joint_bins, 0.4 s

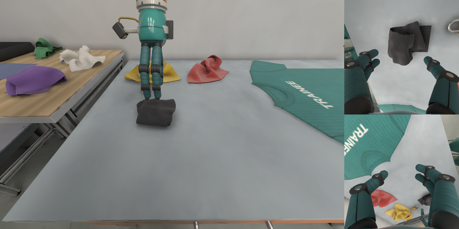R joints 68 86 -54 109 97 -91 -105, 411 -360 359, 0 1 -100, -82 58 1, 60, tips 0 -39 146, 12 38 147, -12 38 147. L joints 101 27 -98 68 -63 78 49, 465 22 255, -24 1 -97, 97 -11 -24, 98, tips 0 58 146, 12 -57 147, -12 -57 147. Torso joints 486. Base. Head -3 43. Camera 191 -4 404, 73 -4 -68, -5 -100 0

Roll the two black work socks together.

128 128 128 128 128 128 128 122 128 128 128 128 128 128 128 128 128 145 148 119 180 110 99 159 200 128 128 128 128 128 128 128 128 128 128 128 128 128 128 128
